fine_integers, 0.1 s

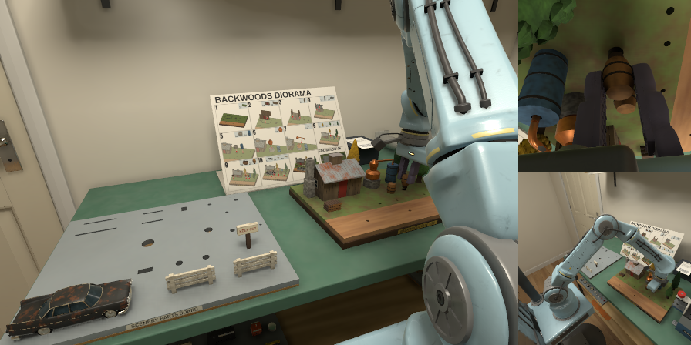R 498 -311 63, -1 10 -100, -100 -3 0, 20. Base. Camera -37 245 370, 88 -26 -39, -29 -96 -3
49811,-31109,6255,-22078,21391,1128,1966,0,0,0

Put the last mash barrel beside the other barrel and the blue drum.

49722,-31009,5754,-22120,21246,1215,1554,0,0,0
